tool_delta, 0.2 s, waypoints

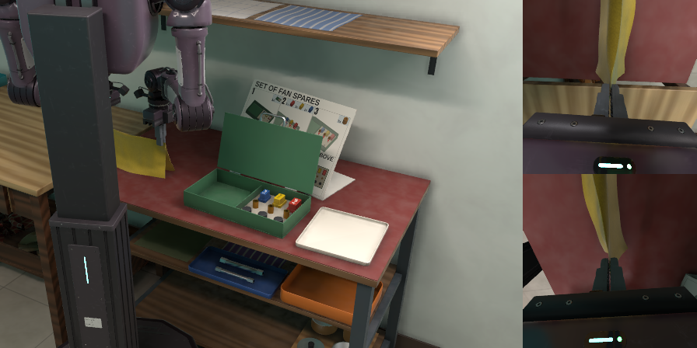R -301 798 1733, -1 100 0, 49 0 87, 2. L -501 797 1839, 0 100 1, -49 1 -87, 3. Base. Camera 1702, 1 46 89, 100 -3 0

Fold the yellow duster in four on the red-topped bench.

R499446505500499498498 L501555505499500499502 B500500500
